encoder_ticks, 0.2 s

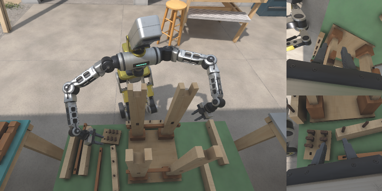R joints 21 70 -43 74 -55 60 -108, 414 -395 169, 24 63 -73, 97 -19 16, 44. L joints 99 54 -118 74 128 -71 97, 486 305 290, -9 -41 -91, 100 -4 -8, 39. Torso joints 246. Base. Camera 791 -224 1194, -54 20 -82, 30 95 3
2285,2843,1555,2887,1419,2726,817,44,3171,2663,703,2893,3501,1239,3153,39,246,0,0,2048

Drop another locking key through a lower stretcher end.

2186,2844,1569,2867,1515,2684,785,44,3171,2662,702,2893,3500,1239,3153,39,246,0,0,2048
